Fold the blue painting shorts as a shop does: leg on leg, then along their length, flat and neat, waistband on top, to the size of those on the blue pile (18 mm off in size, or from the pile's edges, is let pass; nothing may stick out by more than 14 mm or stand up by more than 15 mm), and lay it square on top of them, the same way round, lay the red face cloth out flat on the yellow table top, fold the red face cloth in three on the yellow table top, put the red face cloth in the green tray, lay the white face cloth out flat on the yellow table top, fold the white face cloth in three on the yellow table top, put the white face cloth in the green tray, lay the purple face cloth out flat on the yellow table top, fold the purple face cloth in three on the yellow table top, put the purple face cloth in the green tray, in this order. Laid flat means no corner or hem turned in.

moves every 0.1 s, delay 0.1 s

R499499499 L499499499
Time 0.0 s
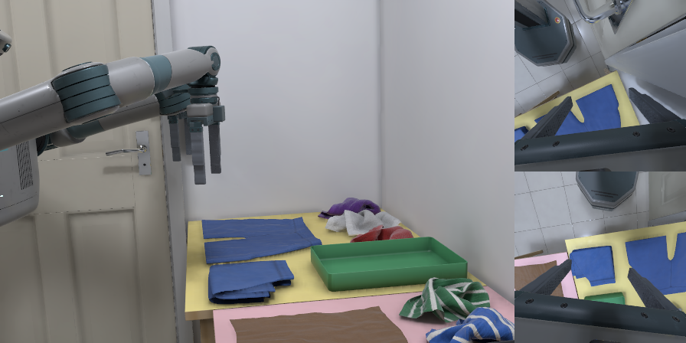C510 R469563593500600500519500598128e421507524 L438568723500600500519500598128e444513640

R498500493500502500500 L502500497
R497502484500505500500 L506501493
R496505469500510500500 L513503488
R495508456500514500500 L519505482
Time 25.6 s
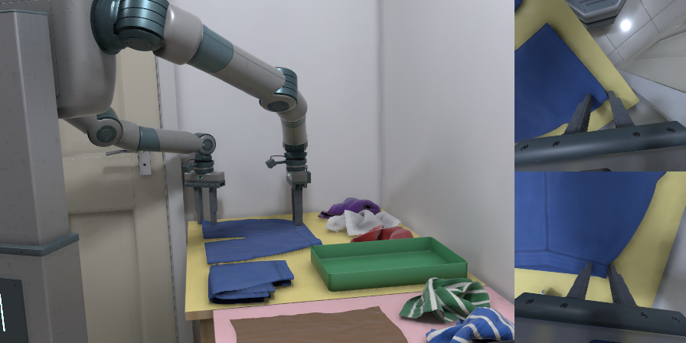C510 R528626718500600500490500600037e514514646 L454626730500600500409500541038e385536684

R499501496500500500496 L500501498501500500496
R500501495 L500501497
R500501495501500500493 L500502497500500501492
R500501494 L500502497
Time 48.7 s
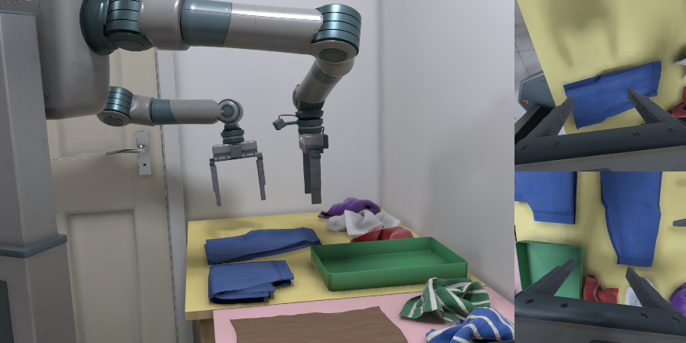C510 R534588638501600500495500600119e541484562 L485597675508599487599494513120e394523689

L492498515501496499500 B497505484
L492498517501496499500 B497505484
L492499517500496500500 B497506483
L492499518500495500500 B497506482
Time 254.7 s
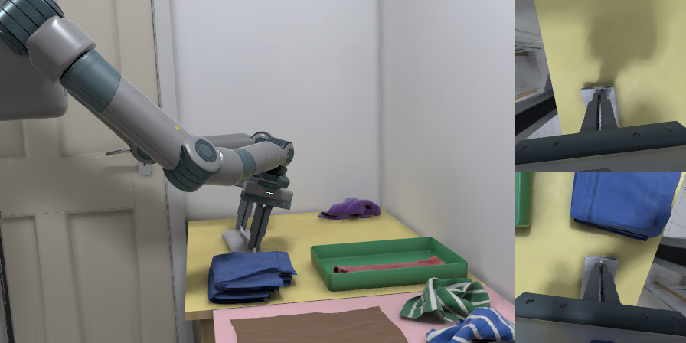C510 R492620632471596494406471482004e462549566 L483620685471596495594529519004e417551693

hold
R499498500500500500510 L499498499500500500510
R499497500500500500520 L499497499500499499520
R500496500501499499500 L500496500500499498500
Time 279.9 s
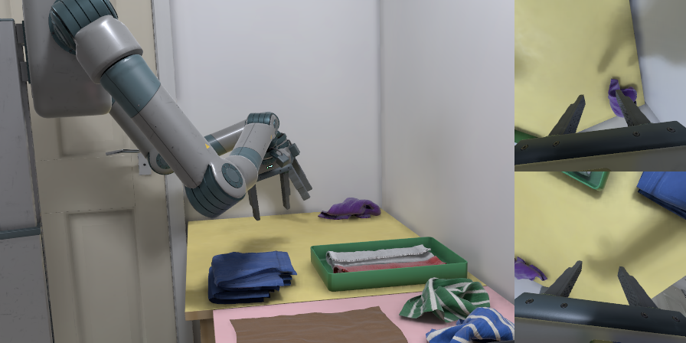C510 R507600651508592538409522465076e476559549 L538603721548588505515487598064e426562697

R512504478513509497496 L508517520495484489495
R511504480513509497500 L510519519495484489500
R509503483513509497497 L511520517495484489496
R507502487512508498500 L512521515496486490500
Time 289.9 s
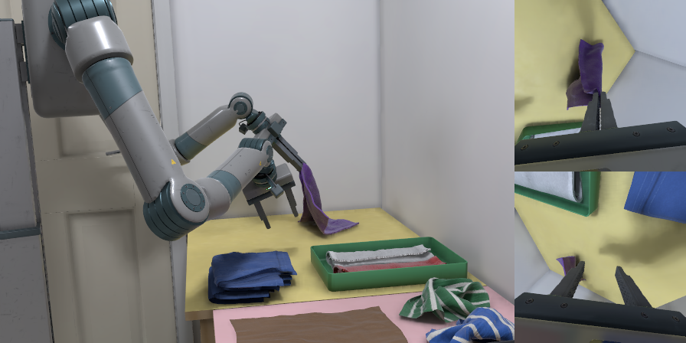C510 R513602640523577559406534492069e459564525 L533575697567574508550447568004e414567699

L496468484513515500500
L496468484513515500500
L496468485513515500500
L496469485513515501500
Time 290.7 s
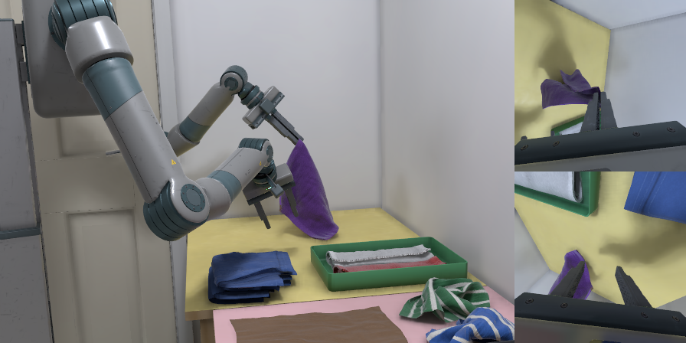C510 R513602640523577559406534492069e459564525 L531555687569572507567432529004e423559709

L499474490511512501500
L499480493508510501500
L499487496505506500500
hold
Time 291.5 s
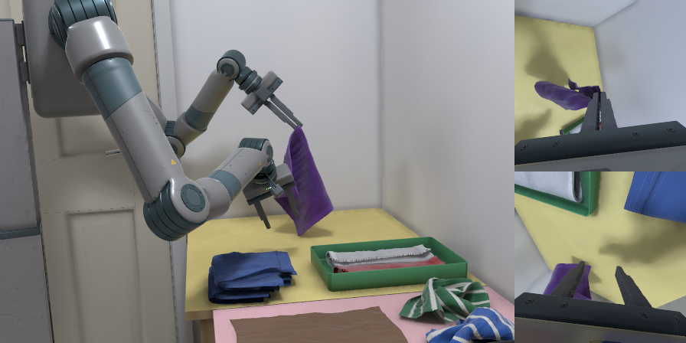C510 R513602640523577559406534492069e459564525 L530544683571571506570429506004e429553714

hold
hold
hold
hold
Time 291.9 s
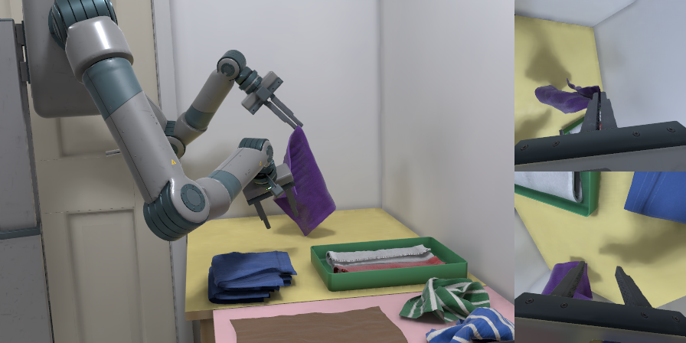C510 R513602640523577559406534492069e459564525 L530544683571571506570429506004e429553714

hold
hold
hold
hold
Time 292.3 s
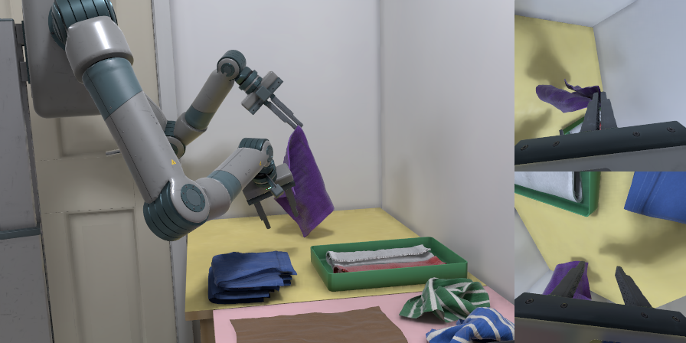C510 R513602640523577559406534492069e459564525 L530544683571571506570429506004e429553714

hold
hold
hold
hold
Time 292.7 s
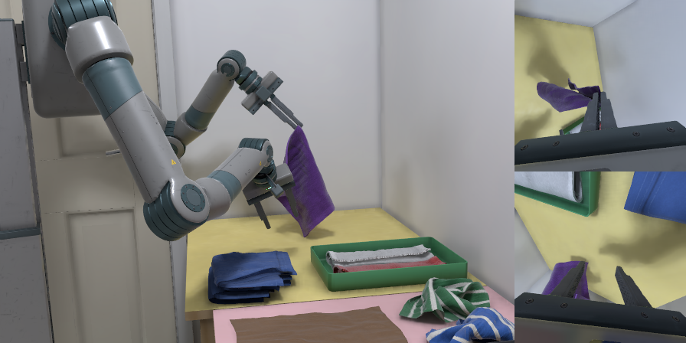C510 R513602640523577559406534492069e459564525 L530544683571571506570429506004e429553714

hold
hold
hold
hold
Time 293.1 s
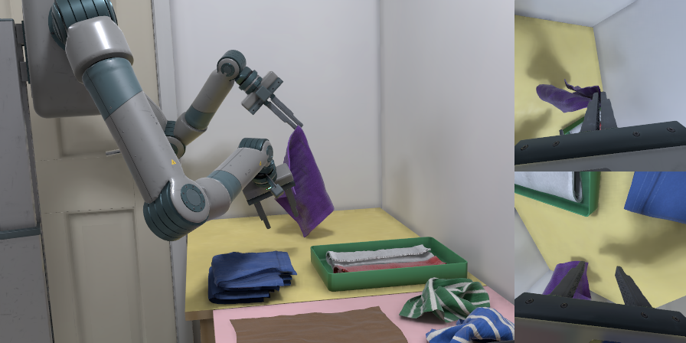C510 R513602640523577559406534492069e459564525 L530544683571571506570429506004e429553714

hold
hold
hold
hold
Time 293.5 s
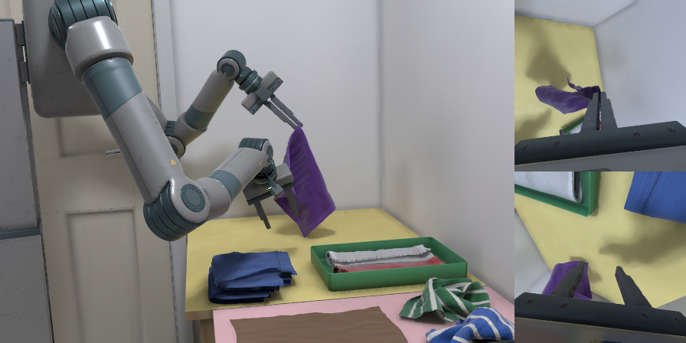C510 R513602640523577559406534492069e459564525 L530544683571571506570429506004e429553714

hold
hold
hold
hold
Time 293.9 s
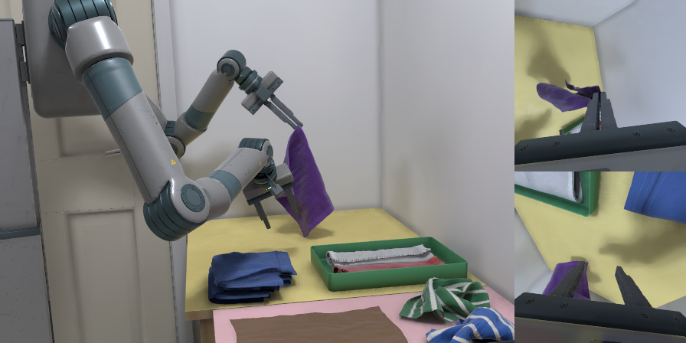C510 R513602640523577559406534492069e459564525 L530544683571571506570429506004e429553714

hold
hold
hold
hold
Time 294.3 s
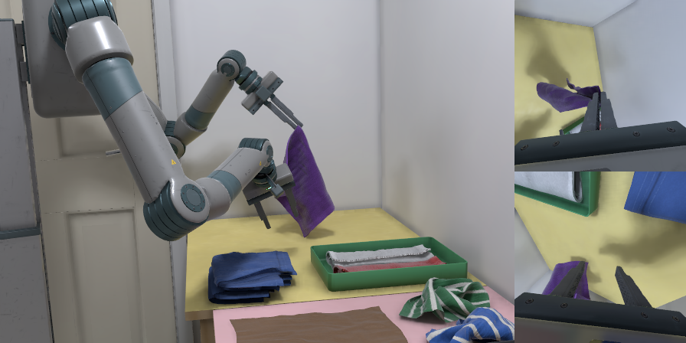C510 R513602640523577559406534492069e459564525 L530544683571571506570429506004e429553714

hold
hold
hold
hold
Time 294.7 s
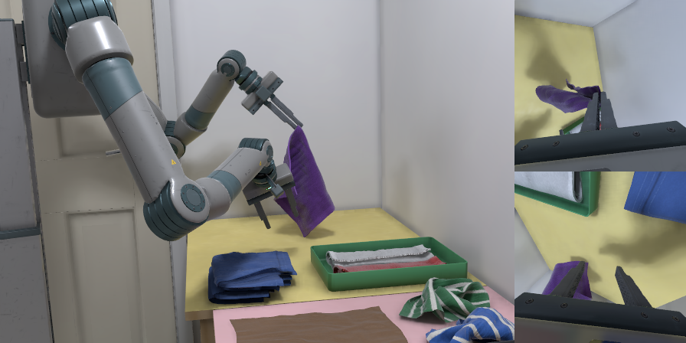C510 R513602640523577559406534492069e459564525 L530544683571571506570429506004e429553714

hold
hold
hold
hold
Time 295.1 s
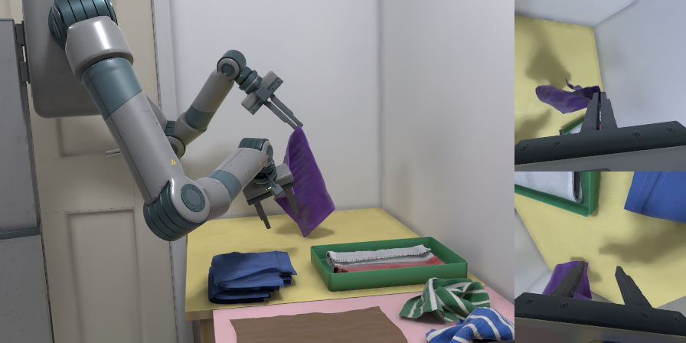C510 R513602640523577559406534492069e459564525 L530544683571571506570429506004e429553714

hold
hold
hold
hold
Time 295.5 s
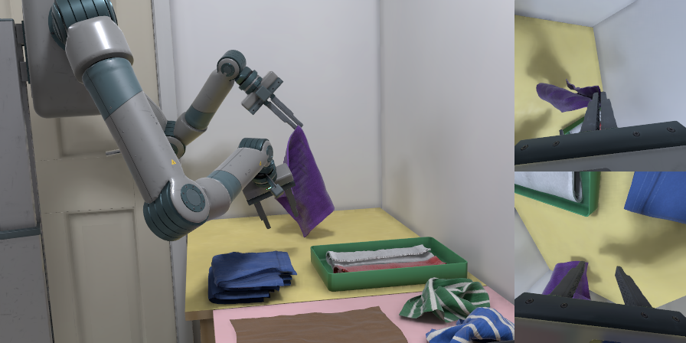C510 R513602640523577559406534492069e459564525 L530544683571571506570429506004e429553714

hold
hold
hold
hold
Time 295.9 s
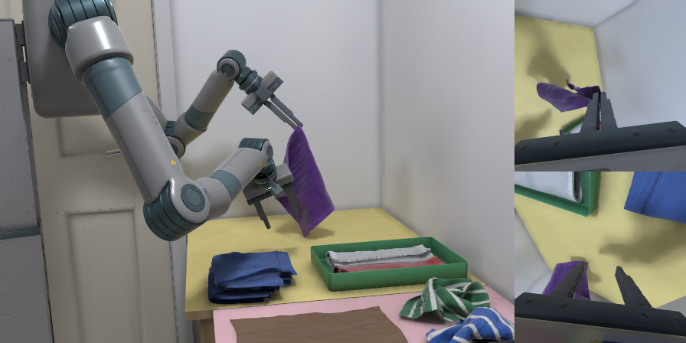C510 R513602640523577559406534492069e459564525 L530544683571571506570429506004e429553714

hold
hold
hold
hold
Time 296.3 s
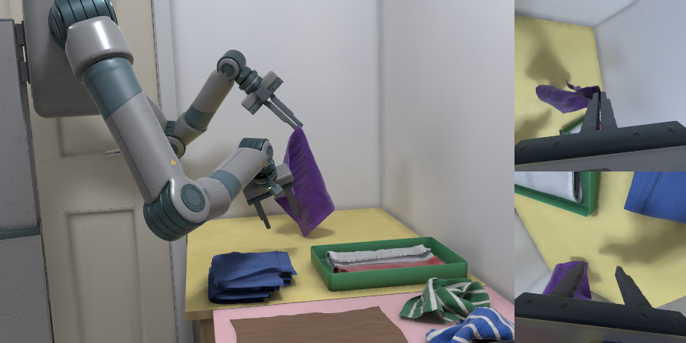C510 R513602640523577559406534492069e459564525 L530544683571571506570429506004e429553714

hold
hold
R503497501501498502500
R508495502501495504500
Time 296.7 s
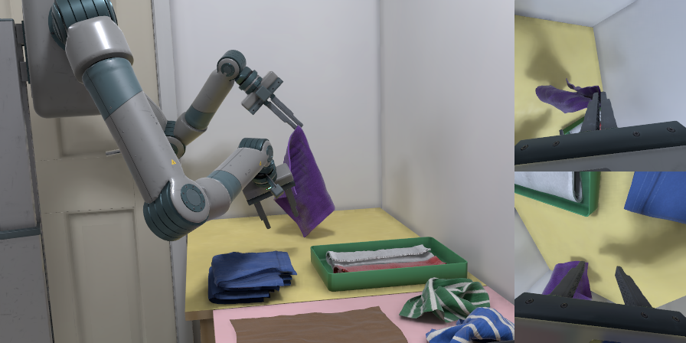C510 R513602640523577559406534491069e459564525 L530544683571571506570429506004e429553714

R515491504502490506500
R519489507502487508497
R521487509503484509500
R520485510503484510500
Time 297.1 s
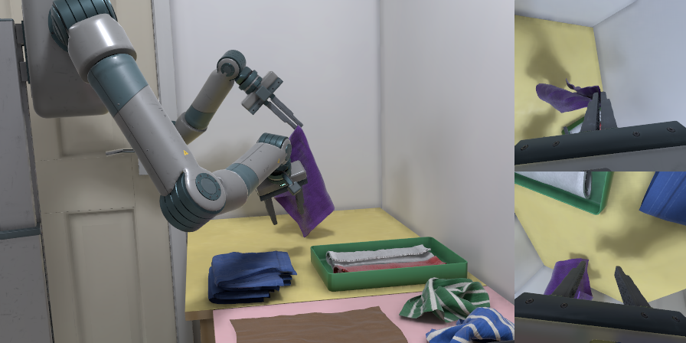C510 R518600641510577563406528482066e467560525 L530544683571571506570429506004e429553714

R518484511503484510500
R516484512503484510500
R514484514502484510500
R512484516501484511495
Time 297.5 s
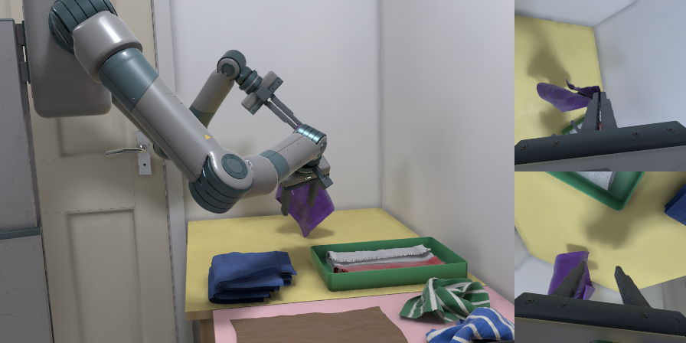C510 R524595645489575566408518464066e480552531 L530544683571571506570429506004e429553714

R509484522499485512500
R507485525498486512495
R504486525498488510500
R501489521498491507500
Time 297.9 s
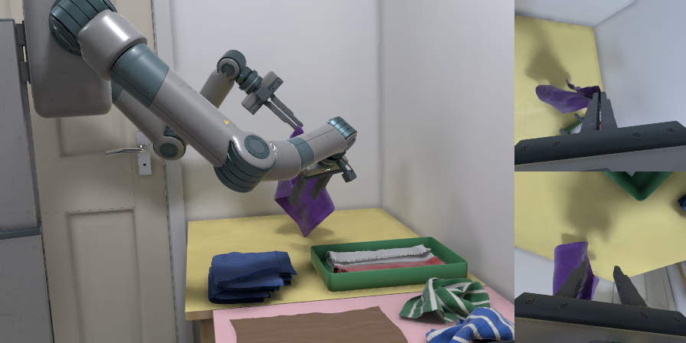C510 R528590652467572562414505449060e491546545 L531544683570571506570429506004e429553714

R500492513499494504500
R499496506
hold
hold
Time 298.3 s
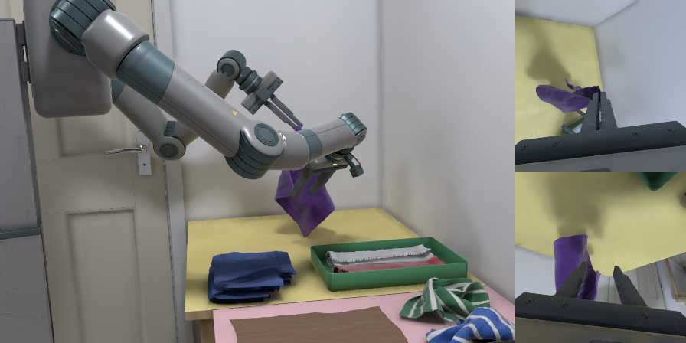C510 R529588656459570558418500443060e496541556 L530544683571571506570429506004e429553714

hold
hold
hold
hold
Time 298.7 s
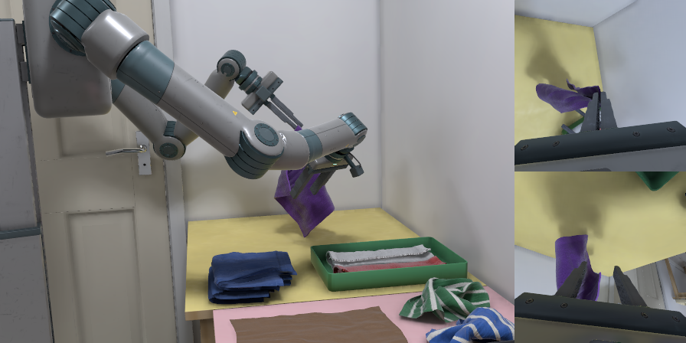C510 R529588656459570558418500443060e496541556 L530544683571571506570429506004e429553714

hold
hold
hold
hold
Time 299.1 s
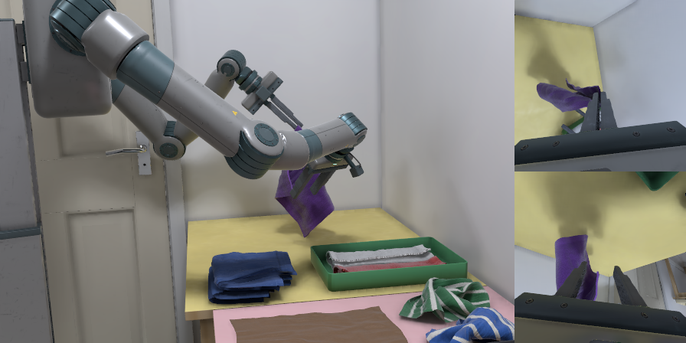C510 R529588656459570558418500443060e496541556 L530544683571571506570429506004e429553714

hold
hold
hold
hold
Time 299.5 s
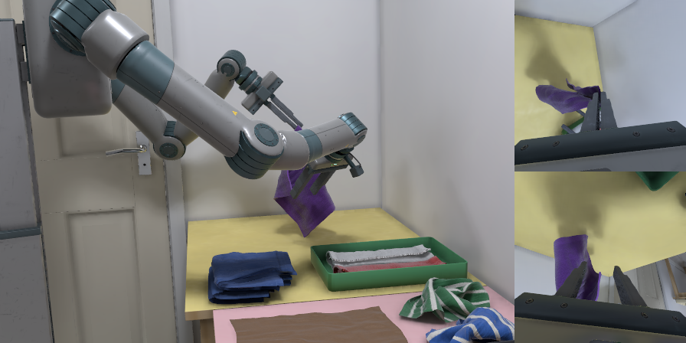C510 R529588656459570558418500443060e496541556 L530544683571571506570429506004e429553714

hold
hold
hold
hold
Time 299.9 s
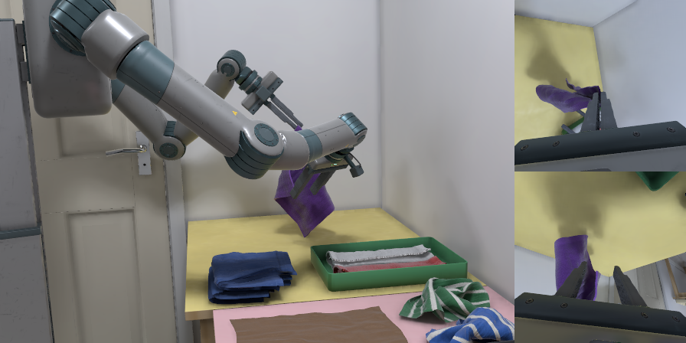C510 R529588656459570558418500443060e496541556 L530544683571571506570429506004e429553714

hold
hold
hold
hold
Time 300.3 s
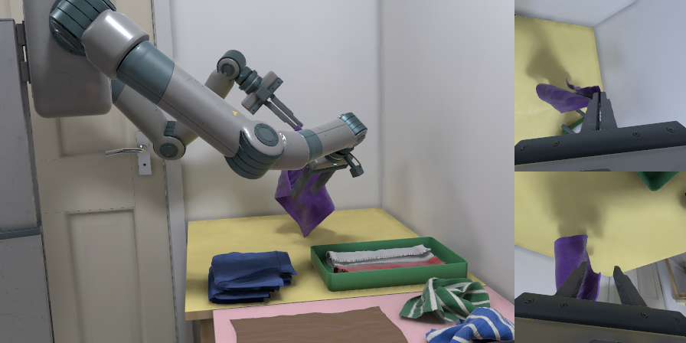C510 R529588656459570558418500443060e496541556 L530544683571571506570429506004e429553714

hold
hold
hold
hold
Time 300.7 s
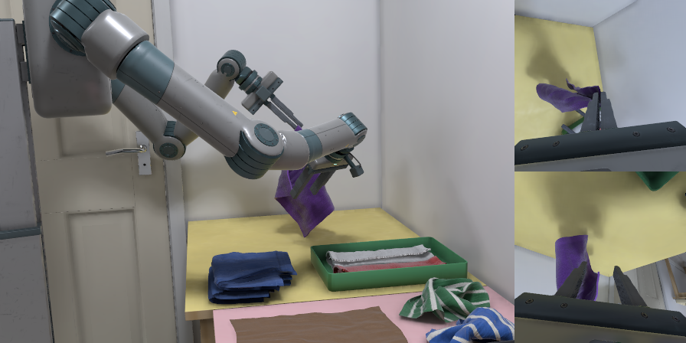C510 R529588656459570558418500443060e496541556 L530544683571571506570429506004e429553714

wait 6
R497499503500500500497
R494500506
R490501511499500500495
R487502514499500500493
R485502516
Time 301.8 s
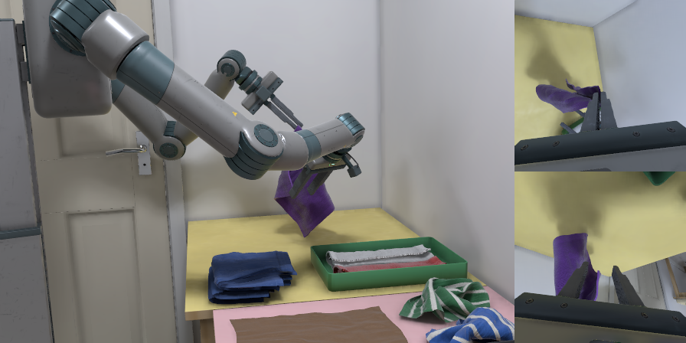C510 R527589659459571558418500443050e496542557 L530544683571571506570429506004e429553714

R485503517500500499497
R485502517
R485502516
R487502514
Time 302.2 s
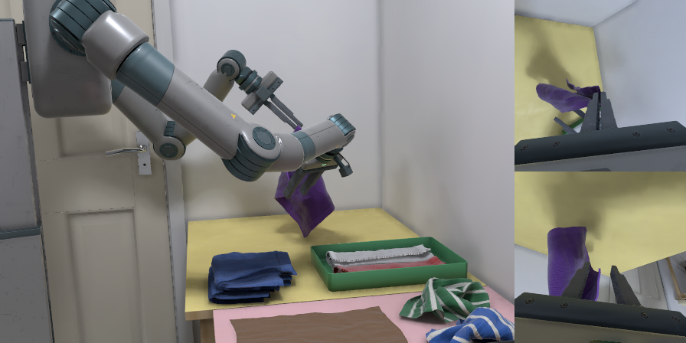C510 R523590664460571558418500443047e494543560 L530544683571571506570429506004e429553714

R489502511
hold
R496500502500500500497
R498499500
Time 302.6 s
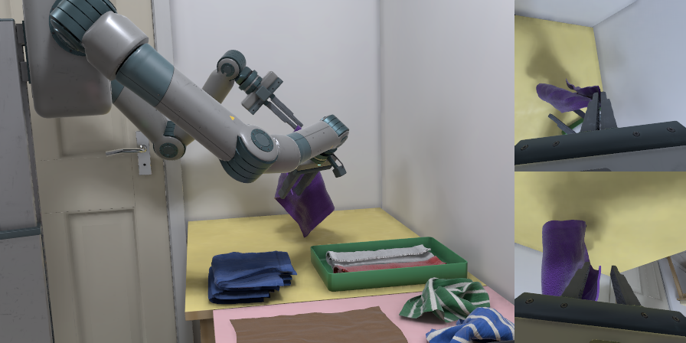C510 R520591668460571558418500443046e493544562 L530544683571571506570429506004e429553714

hold
hold
hold
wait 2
R499499500500500500476
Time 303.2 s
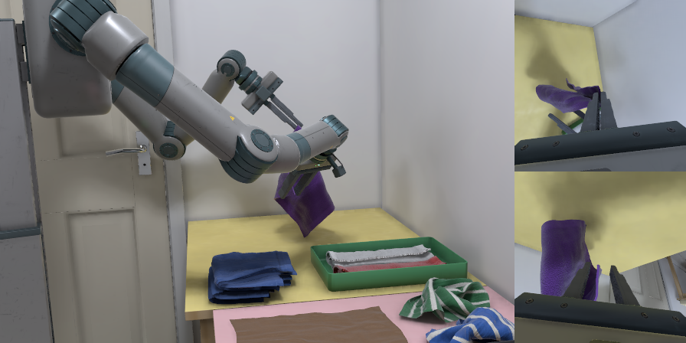C510 R519591668460571558418500443044e493544562 L530544683571571506570429506004e429553714

hold
hold
hold
R499499499500500500480
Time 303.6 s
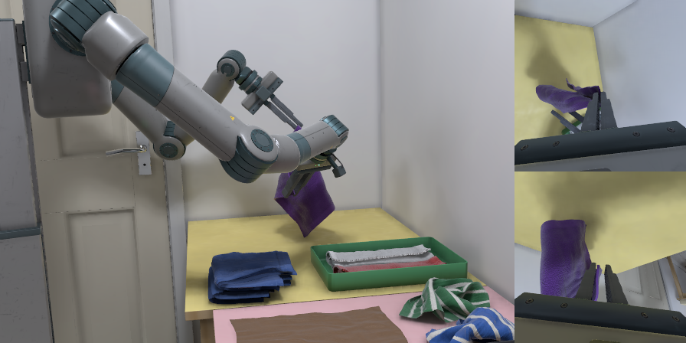C510 R519591668460571558418500443020e493544563 L530544683571571506570429506004e429553714

hold
hold
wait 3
Le501503494
Le501508483
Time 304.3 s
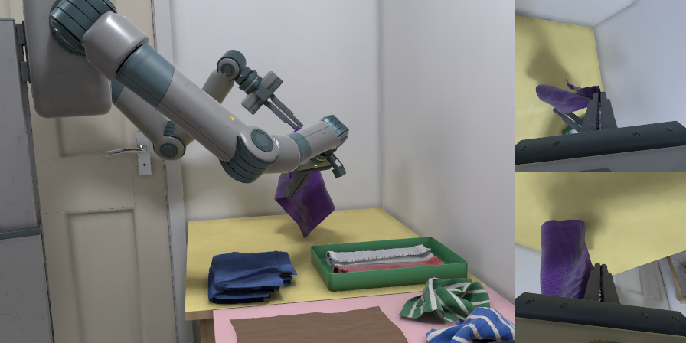C510 R519591668460571558418500443003e493544562 L530544683571571506570429506004e429553714

Le501513472
Le501515466
Le501514466
hold
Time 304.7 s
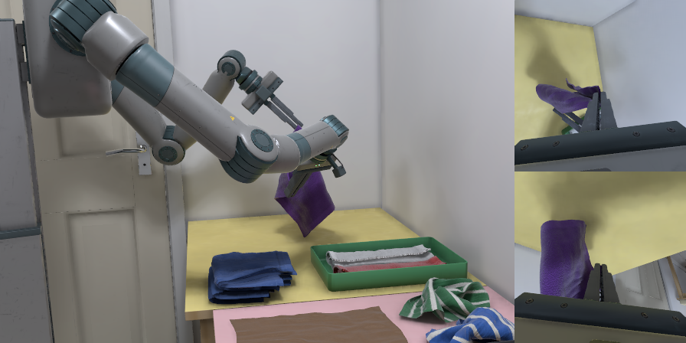C510 R519591668460571558418500443003e493544562 L530544683571571506570429506004e429556706

hold
hold
hold
hold
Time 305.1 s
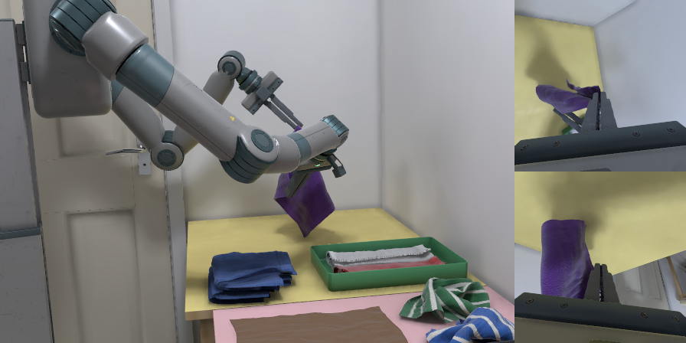C510 R519591668460571558418500443003e493544562 L530544683570571506570429506004e429559701

hold
R502497495500502498500 L500499500500500501500
R505495490499504496500 L500500502
R510492482499507493500 L502502504500500502500
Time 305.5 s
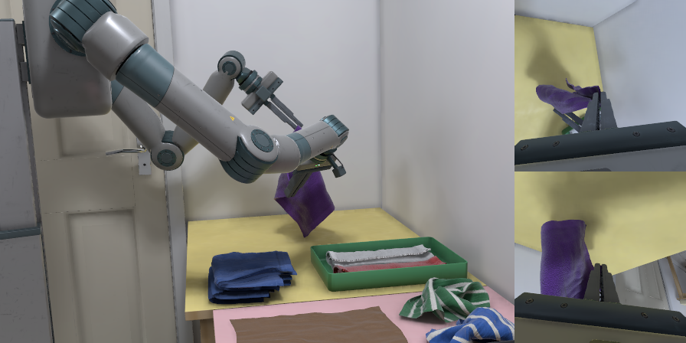C510 R520590668460571558418500443003e493545562 L530544683570571506571429506004e429559701

R514489477499509490500 L502504506500500503500
R516486474498510489500 L504504507499500503500
R517485474498511488500 L504505507499500503500
R517484476498511488500 L505506507499500503500
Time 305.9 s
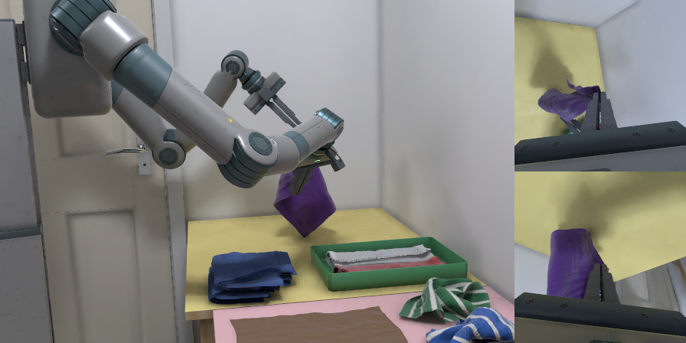C510 R524588661473576560413508451003e492545552 L532546684568573506573432506004e430557702

R517483478499511488500 L506506507500500504500
R518482481499511488500 L506506507500500504500
R518482482498511488500 L507505506500500504500
R518481485497511488500 L507506506500500503500
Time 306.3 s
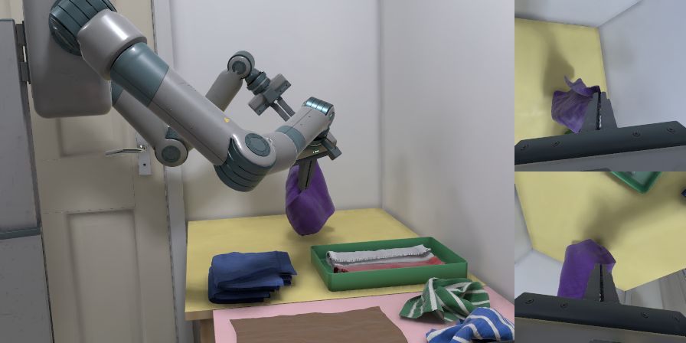C510 R530582653492580560409519462003e492545541 L534548687565576506576435507004e432556703

R518481487496511488500 L507506506500500503500
R518480488494512488500 L508507506500500504500
R518479488492512488500 L509507506499500504500
R518478489491513488500 L510507505499500504500
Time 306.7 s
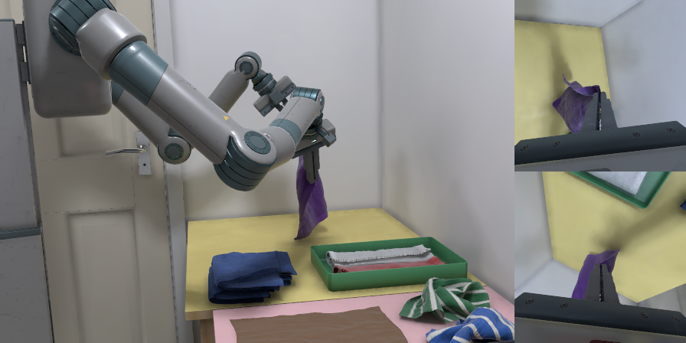C510 R536576648510582556409530473003e492543537 L537551689562579506578438507004e434554703

R519478490491513488500 L510508505499500504500
R519476491491513488500 L511508505500500504500
R520475491491513488500 L511508506500500503500e510493497
R519474492491513488500 L512509505500500503500
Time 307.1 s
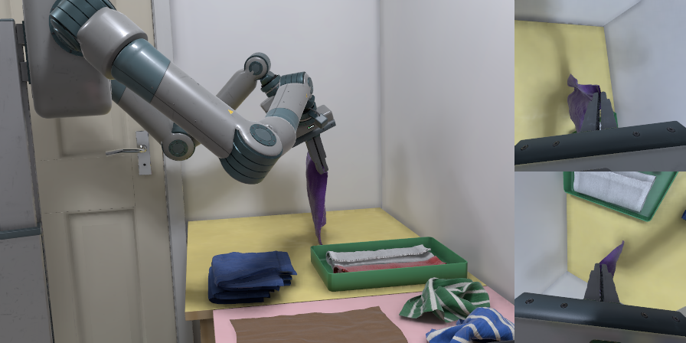C510 R543569644529585544410540483003e495540539 L541554690557582505581442507004e438551704

R519474493491512489500 L512509505499500503500
R516476495493510490500 L511508504500500503500
R512481497494508492500 L508506504500500503500
R507487498496506495500 L505503502
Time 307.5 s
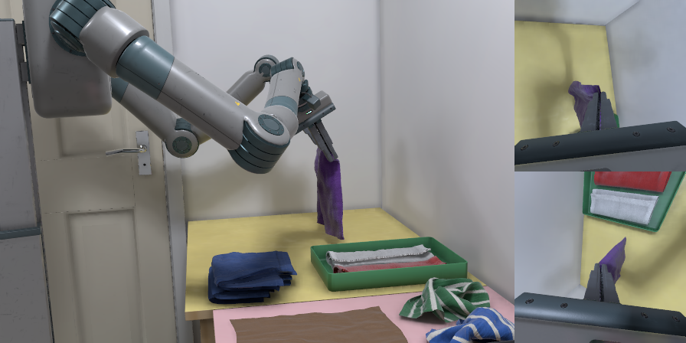C510 R549561642545584530414550491003e500536545 L546557692554584505584446507004e441549703

hold
hold
hold
hold
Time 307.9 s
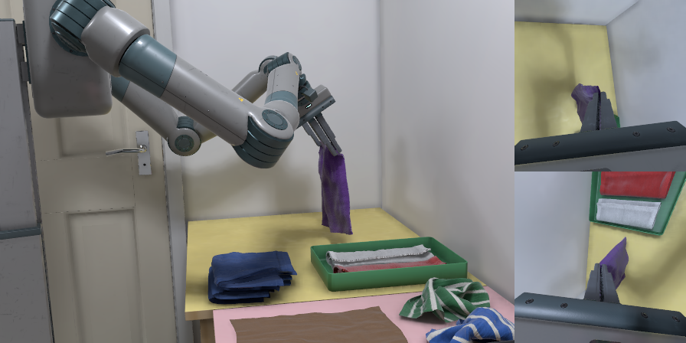C510 R552558641550583525415553493003e501534548 L547558692553585505585447507004e442548702

hold
hold
hold
hold
